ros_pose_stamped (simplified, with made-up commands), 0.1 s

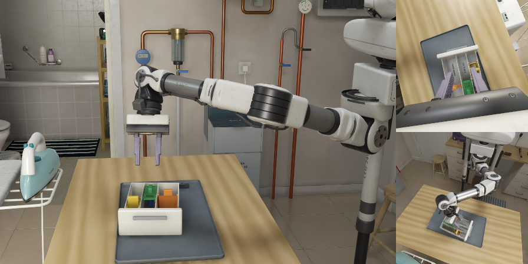R 829 1 172, 5 45 -89, 99 -10 1, 40. Camera 850 1208 604, -12 -95 -28, -99 12 1
pose: {position: {x: 0.8288, y: 0.0006, z: 0.1724}, orientation: {x: -0.722, y: -0.652, z: -0.174, w: 0.152}}
gripper: {position: 0.0403}

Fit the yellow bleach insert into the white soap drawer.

finished: true
